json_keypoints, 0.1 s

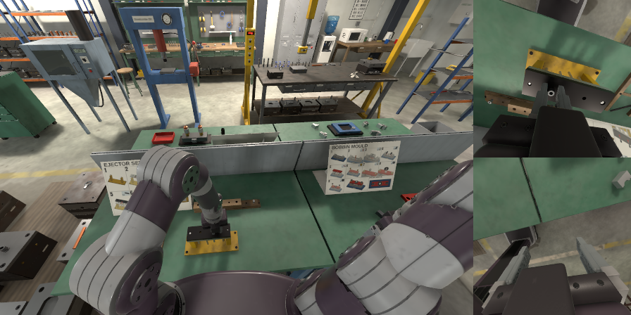R 239 -500 258, 0 0 -100, 0 -100 0, 94. L 331 76 147, 1 -1 -100, -17 99 -1, 20. Base. Camera 24 -4 861, 72 -1 -69, -2 -100 0
{"right": {"points": [238.9, -500.3, 377.9, 238.7, -443.1, 258.0, 238.7, -557.1, 257.7]}, "left": {"points": [330.1, 76.4, 267.3, 328.0, 95.1, 147.1, 334.8, 56.0, 147.5]}, "base": [0.0, 0.0, 0.000]}

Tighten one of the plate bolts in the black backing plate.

{"right": {"points": [239.0, -499.9, 377.9, 238.8, -442.8, 257.9, 238.8, -556.8, 257.8]}, "left": {"points": [330.8, 76.1, 267.7, 318.4, 90.9, 147.6, 344.1, 59.9, 147.8]}, "base": [0.1, 0.0, 0.000]}
